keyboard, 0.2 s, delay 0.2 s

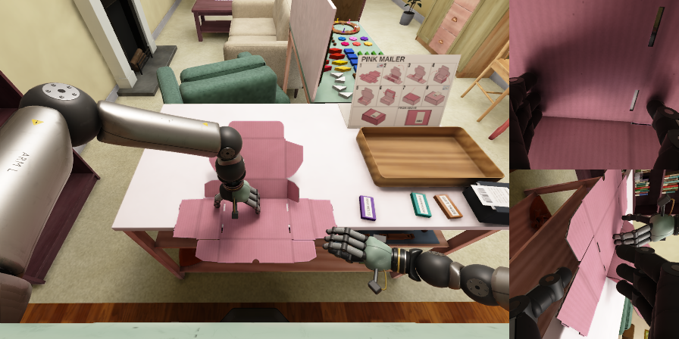R 223 636 223, -84 39 37, -36 -92 16, 49, tips 0 -34 145, 23 32 147, 0 32 147, -23 32 147. L -59 665 373, 1 100 8, -100 1 1, 119, tips 0 69 145, 23 -68 146, 0 -67 147, -23 -68 147. Base. Head 0 52. Camera 1484, 0 78 62, 100 0 0

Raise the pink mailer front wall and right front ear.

R> a29 f7 s5 i1 q1 l1 L> x15
